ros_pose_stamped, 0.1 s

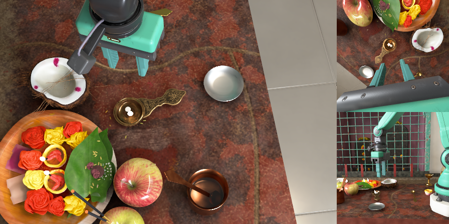R 325 126 120, 0 0 -100, 36 -93 0, 39. Camera 552 405 748, -29 -26 -92, -63 78 -2
pose: {position: {x: 0.3250, y: 0.1258, z: 0.1196}, orientation: {x: -0.983, y: -0.183, z: 0.000, w: 0.000}}
gripper: {position: 0.0389}

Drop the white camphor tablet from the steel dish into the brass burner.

pose: {position: {x: 0.3236, y: 0.1253, z: 0.1207}, orientation: {x: -0.983, y: -0.183, z: 0.001, w: 0.000}}
